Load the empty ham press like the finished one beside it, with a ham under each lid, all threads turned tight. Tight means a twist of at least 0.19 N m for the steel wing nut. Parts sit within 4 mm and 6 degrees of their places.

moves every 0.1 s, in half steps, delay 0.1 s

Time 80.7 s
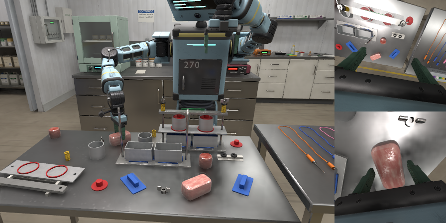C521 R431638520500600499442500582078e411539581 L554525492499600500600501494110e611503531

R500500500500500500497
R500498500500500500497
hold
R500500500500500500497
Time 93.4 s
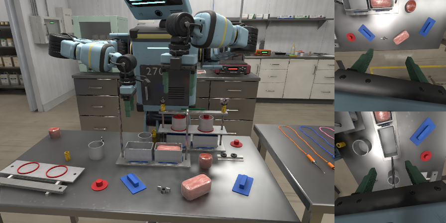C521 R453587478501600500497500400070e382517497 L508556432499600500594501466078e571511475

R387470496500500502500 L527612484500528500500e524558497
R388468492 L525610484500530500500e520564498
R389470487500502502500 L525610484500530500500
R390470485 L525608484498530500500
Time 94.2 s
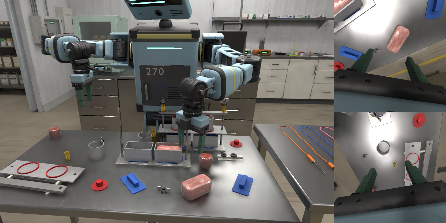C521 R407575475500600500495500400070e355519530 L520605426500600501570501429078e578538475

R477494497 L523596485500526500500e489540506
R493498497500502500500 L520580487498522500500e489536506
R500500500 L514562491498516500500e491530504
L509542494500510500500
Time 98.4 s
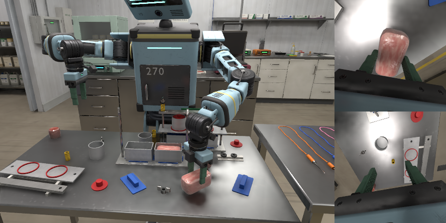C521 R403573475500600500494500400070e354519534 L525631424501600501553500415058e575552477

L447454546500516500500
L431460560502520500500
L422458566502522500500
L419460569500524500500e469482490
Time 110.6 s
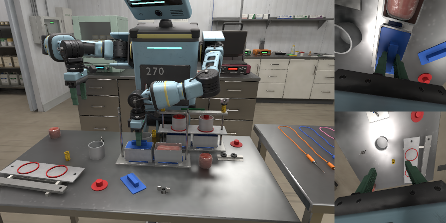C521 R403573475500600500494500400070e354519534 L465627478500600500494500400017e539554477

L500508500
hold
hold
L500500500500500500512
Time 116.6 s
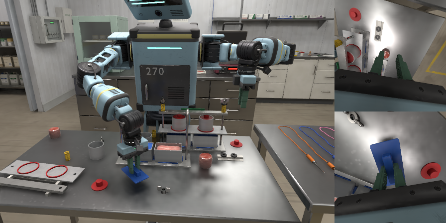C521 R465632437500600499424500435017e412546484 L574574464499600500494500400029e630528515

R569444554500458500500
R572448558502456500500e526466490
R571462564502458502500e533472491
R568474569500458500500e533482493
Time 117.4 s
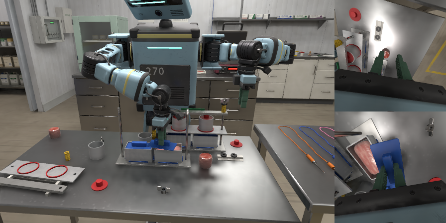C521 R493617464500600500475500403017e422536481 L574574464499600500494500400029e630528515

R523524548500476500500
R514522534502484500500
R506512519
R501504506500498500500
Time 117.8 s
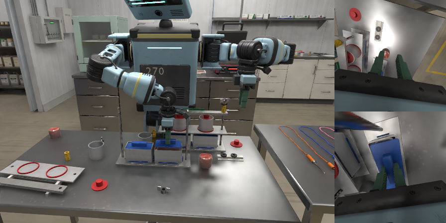C521 R498622475500600500494500400017e426540481 L574574464499600500494500400029e630528515

hold
hold
R500502500
R500506498
R500510498
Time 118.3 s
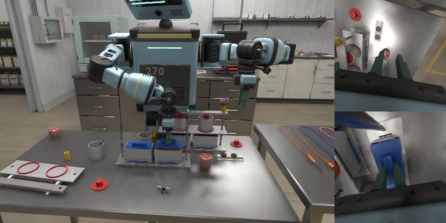C521 R498623476500600500495500400017e427540481 L574574464499600500494500400029e630528515

R500510498
R500510500
R500510500
R500512500
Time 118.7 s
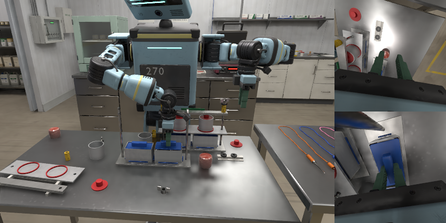C521 R498625475500600500495500400017e427541481 L574574464499600500494500400029e630528515

R500512500
hold
R500502500
hold
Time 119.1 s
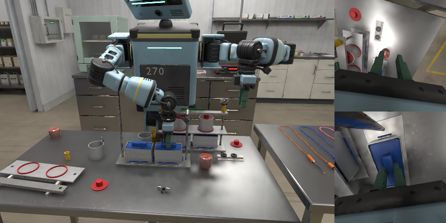C521 R498627475500600500495500400017e427543481 L574574464499600500494500400029e630528515

hold
R500500500500500500512
hold
hold
hold
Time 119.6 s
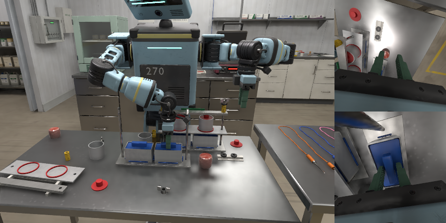C521 R498627475500600500495500400029e427543481 L574574464499600500494500400029e630528515

R500492500
R500468500
R498454498
R493464495
R479478486500500500540
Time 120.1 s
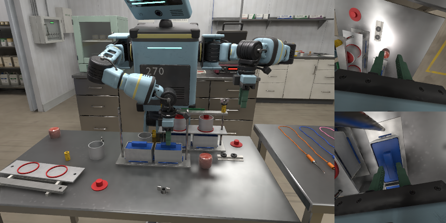C521 R498622475500600500495500400029e426540481 L574574464499600500494500400029e630528515

R454482469500500500540e459478501
R428480452500502500540e440474505
R410480444500502500540e425478512
R399484442500502500540e420482518
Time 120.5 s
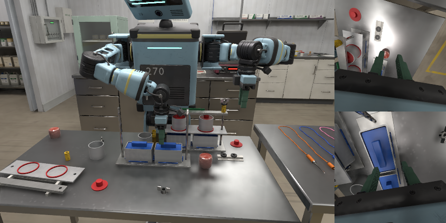C521 R489617469500600500494500400060e417535481 L574574464499600500494500400029e630528515

R394492445500502500535
R391500450500502502500
R390504455500504502500
R388512463500504500500e432498533
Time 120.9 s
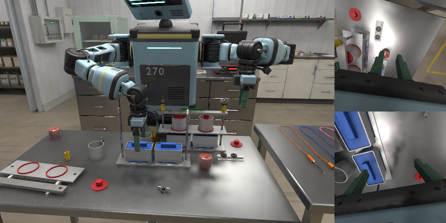C521 R466615457500600500493500400110e399533486 L574574464499600500494500400029e630528515

R385518470500504500500e434500535
R384520476500504500500e437504538
R382524483500504500500e440508542
R382522487498504500500e442506543
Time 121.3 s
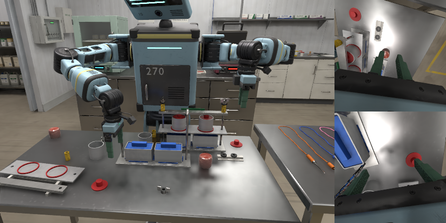C521 R440618450500600500490500401110e385533494 L574574464499600500494500400029e630528515

R382524493e448508544
R381526497500502502500e451510546
R381522497500504500500e456508544
R382526501e462510541
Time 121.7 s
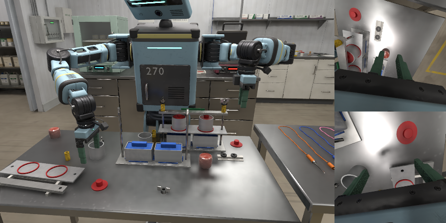C521 R414623448500600499487499401110e373535504 L574574464499600500494500400029e630528515

R383524499500502500500e467510538
R384526501e474512532
R384528501500504500500e481514527
R389526500
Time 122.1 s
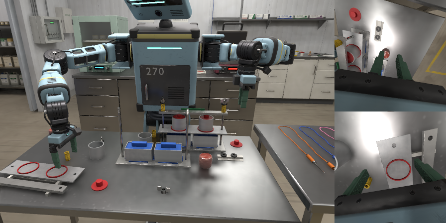C521 R388629449501600500486500401110e366537513 L574574464499600500494500400029e630528515

R404524501
R424520500498502502500
R447514499
R467508499
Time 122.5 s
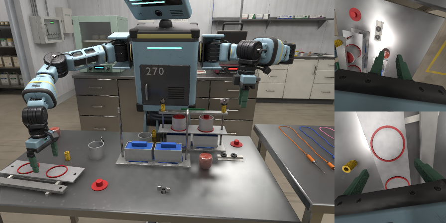C521 R367634449500600500484500401110e364541516 L574574464499600500494500400029e630528515

R485504499
hold
R500500500
hold
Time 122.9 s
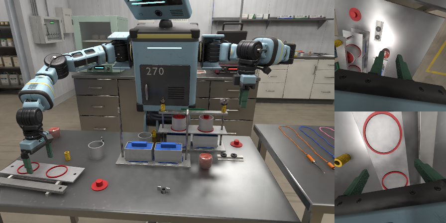C521 R362635449500600499483499401110e364542516 L574574464499600500494500400029e630528515

R500504500
R502512500502500500500
R502524502
R500536502
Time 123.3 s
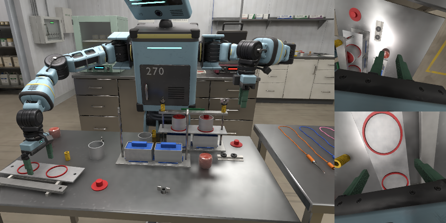C521 R363637449500600500483500401110e364543516 L574574464499600500494500400029e630528515

R500540500
R500532498
R500522500
hold
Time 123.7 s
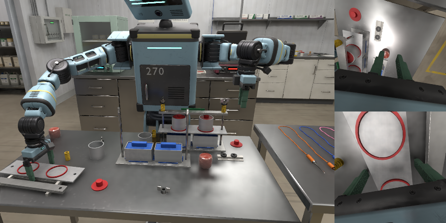C521 R363645449500600500483500401110e367548514 L574574464499600500494500400029e630528515

Re501494496
R498500500500500500471
hold
R500500500
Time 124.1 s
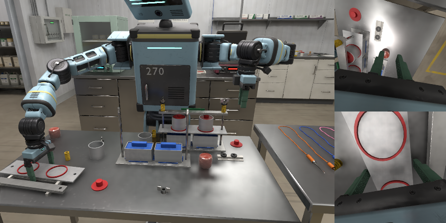C521 R362645449500600500483500401097e367548513 L574574464499600500494500400029e630528515

hold
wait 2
R500470500
R502436500
R510402498
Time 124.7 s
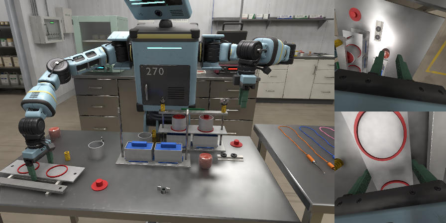C521 R362642449500600501483501401094e365544515 L574574463499600500494500400029e630528515

R522388499500498500500
R539390500500496500500e480444519
R555402500500494498500e488450511
R575418498500494498500
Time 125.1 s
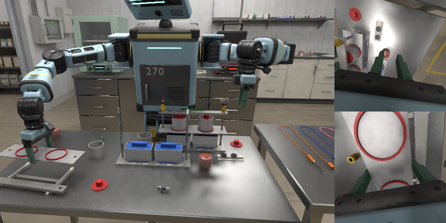C521 R367622449500600500485500401094e361535519 L574574464499600500494500400029e630528515

R591428496500494500500
R606438497502490500500
R612442498502490500500e518474471
R616446497500490500500e525472466
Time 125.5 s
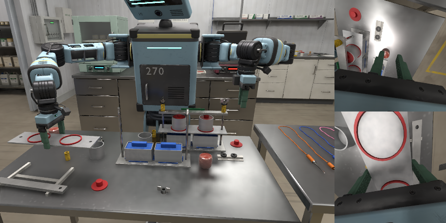C521 R386606449500600500490500400094e362528518 L574574464500600500494500400029e630528515

R616448499500490498500e530474461
R618450499500490498500e538476457
R619460501500490500500e547480451
R620458496500488500500e552478450
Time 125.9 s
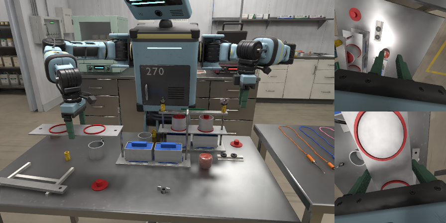C521 R411596448500600501497501400094e368523509 L574574464500600500494500400029e630528515

R620460498500488498500e560480446
R620464498500490498500e564480447
R621460500500490500500e573478449
R619460501500488500500e580480452
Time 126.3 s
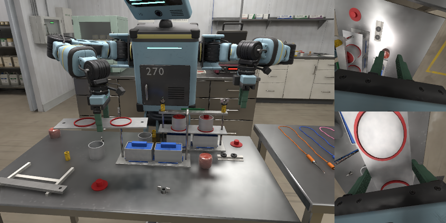C521 R438588448500600500505500400094e381518498 L574574464500600500494500400029e630528515

R618462499500488498500e583480457
R619464501500490498500e588484460
R617462501500490500500e591484466
R607466501500488500500e586486473
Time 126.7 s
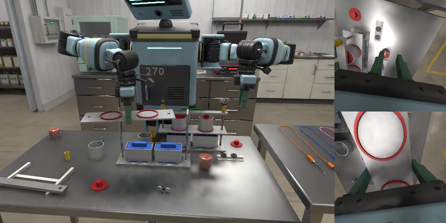C521 R467579448500600500514500401094e404514486 L574574464500600500494500400029e630528515

R591474503500490500500e576488481
R568480502500492498500e557492490
R548484502500494498500e540494495
R523492501
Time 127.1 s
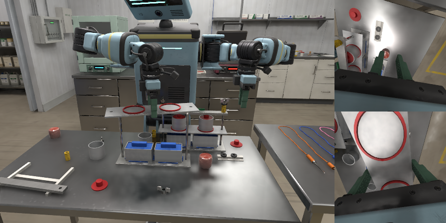C521 R484574448500600501521501402094e416512483 L574574464499600500494500400029e630528515

hold
hold
hold
B499501499
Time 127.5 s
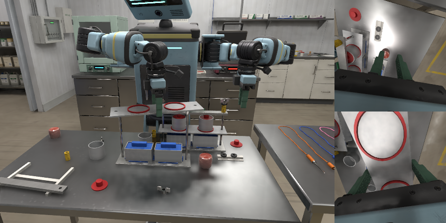C521 R487574448501600501522501402094e419512483 L574574464499600500494500400029e630528515

B494505491
B485512477
B475520461
B467527450
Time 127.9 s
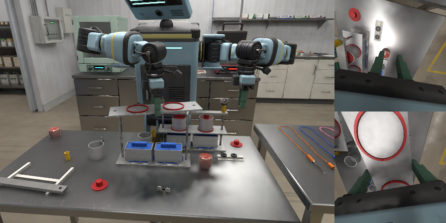C521 R485574450501600501519501402094e419512488 L572574463500600500491500400029e631528513

B463531444
B463532443
B467529448
R499498496 B474523458
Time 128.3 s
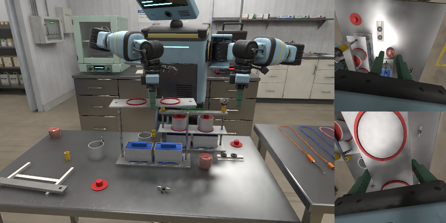C521 R482573468501600500503500400094e422512515 L570574467499600500475500403029e636528506

B483514473
B493505489
hold
hold
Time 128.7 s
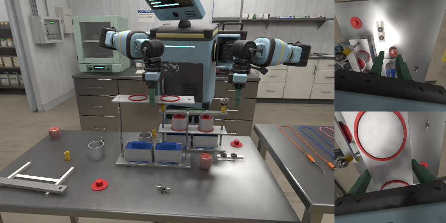C521 R482573477501600500494500400094e426512529 L570574468499600500467500406029e638528501

hold
hold
hold
hold
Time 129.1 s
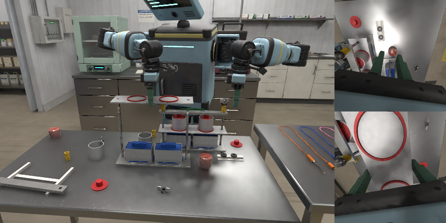C521 R481574476501600501494501400094e425512529 L569574467499600500467500406029e637528501

hold
R498512500
R498524500
R497528503
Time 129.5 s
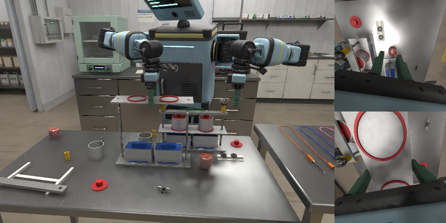C521 R481575476501600500494501400094e425512529 L569574468499600500467500406029e637528501

R496520501
R498510500
hold
R502496502
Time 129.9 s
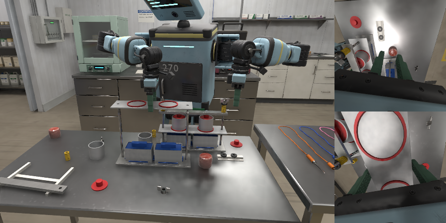C521 R481580477501600501494501400094e425515529 L569574468499600500467500406029e638528501

hold
hold
hold
R500500500
R500504500500498502500
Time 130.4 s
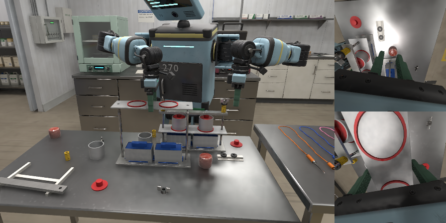C521 R481580477501600500494501400094e425515529 L569574468499600500467500406029e638528501

R500508500
R500508500
R500508500
R500506500
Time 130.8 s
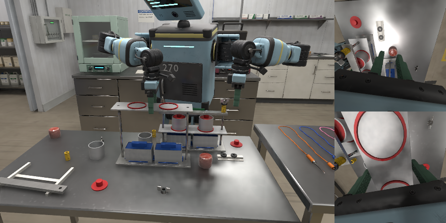C521 R481582477500600501495501400094e425517528 L569574468499600500467500406029e638528501

R500508500
R500508500
R500508500
R500506500
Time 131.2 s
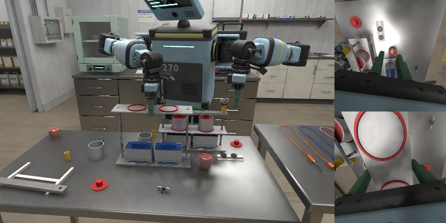C521 R481585477500600501495501400094e425518528 L569574468499600500467500406029e638528501

R500508502
R500508502
R500508500
R500508500
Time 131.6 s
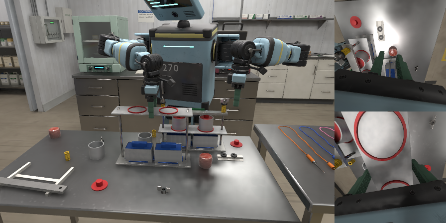C521 R481587477500600501495501400094e425520528 L569574468499600500467500406029e638528501

R500508500
R500508500e502498500
R500504500
hold
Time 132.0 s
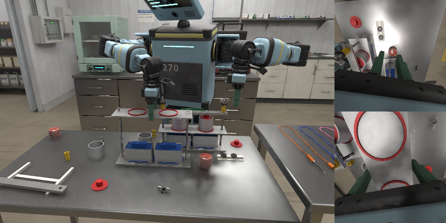C521 R481590477500600501495501400094e425520528 L569574468499600500467500406029e638528501

hold
R500530500
R500564500
R500584500
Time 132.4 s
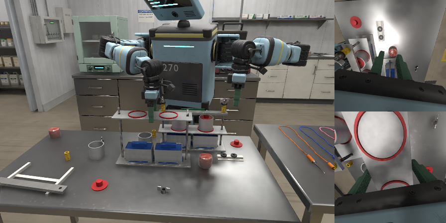C521 R481595477500600501494501400094e426522528 L569574468499600500467500406029e638528501

R500582500e509542496
R500582502e511542495
R500578500e512544497
R500568500e510540498
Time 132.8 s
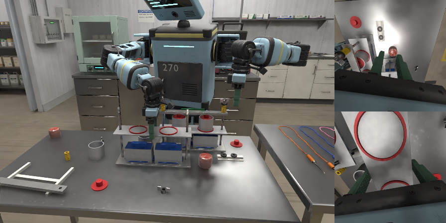C521 R481614477500600501494501400094e428532526 L569574468499600500467500406029e638528501

R500550500e510528500
R500534500e506520501
R500516500e504510501
R500508502e500504500
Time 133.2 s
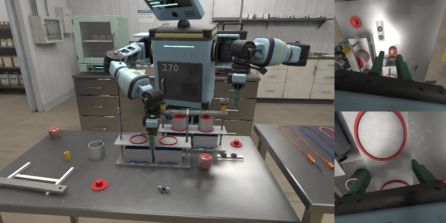C521 R481624476500600501495501400094e430539526 L569574468499600500467500406029e638528501

Re500498500
hold
hold
R500500500500500500512
hold
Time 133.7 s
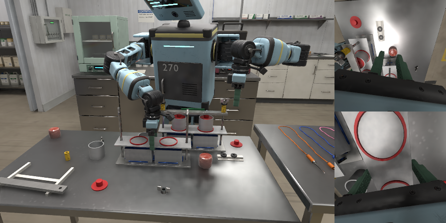C521 R481625477500600501494501400094e430540526 L569574468499600500467500406029e638528501

hold
hold
R498496500
R498474500
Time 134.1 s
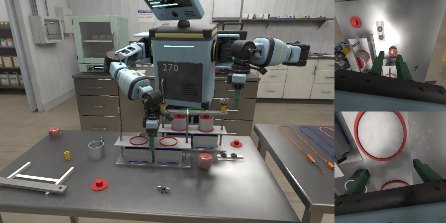C521 R481625477500600501495501400106e430540526 L569574468499600500467500406029e637528501

R498454500
R497456503
R494470510500500500489
R484480522500498500500
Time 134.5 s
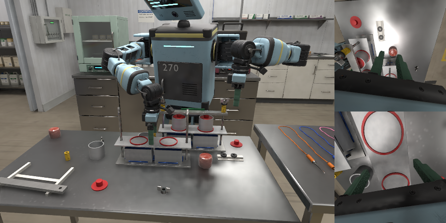C521 R480617477500600501494501400106e428536527 L569574468499600500467500406029e637528501

R471484537e459476517
R458486562500496500500
R450490582500494500500
R455500592500494500500
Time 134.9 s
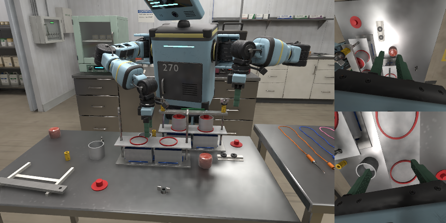C521 R473614488500600500497500400095e419531531 L569574468499600500467500406029e638528501

R463510592500496500500
R474518579e458498534
R485526561502498500500e476504520
R496532538
